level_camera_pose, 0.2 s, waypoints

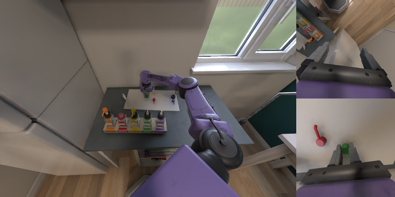R -13 616 624, 0 100 1, -100 0 1, 23. L -399 120 26, 0 100 0, -79 0 -61, 94. Base. Head -38 46. Camera 653, 0 72 69, 100 0 0
R497654406500600501400500501023 L400530257500600500421500439094 B500500500 E500500

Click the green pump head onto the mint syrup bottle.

R497642397500600500409500459000 L400530256
